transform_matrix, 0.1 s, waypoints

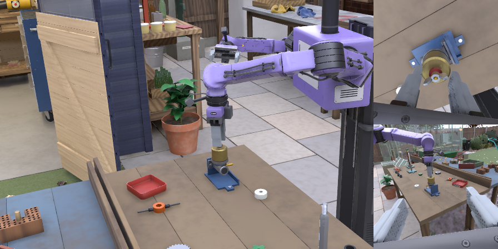R 397 -253 1060, 33 94 -7, 94 -33 11, 94. L 537 276 927, -1 1 -100, -44 -90 0, 43. Camera 822 1690 1543, -12 -93 -36, -99 15 -6
right matrix: -0.081 0.939 0.334 0.397 0.102 -0.325 0.940 -0.253 0.992 0.110 -0.069 1.060; gripper: 0.094
left matrix: 0.897 -0.441 -0.008 0.537 -0.441 -0.897 0.005 0.276 -0.009 -0.001 -1.000 0.927; gripper: 0.043

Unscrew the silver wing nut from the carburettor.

right matrix: -0.081 0.940 0.332 0.397 0.102 -0.324 0.941 -0.252 0.992 0.110 -0.069 1.060
left matrix: 0.774 -0.633 -0.006 0.536 -0.633 -0.774 0.007 0.276 -0.009 -0.001 -1.000 0.927
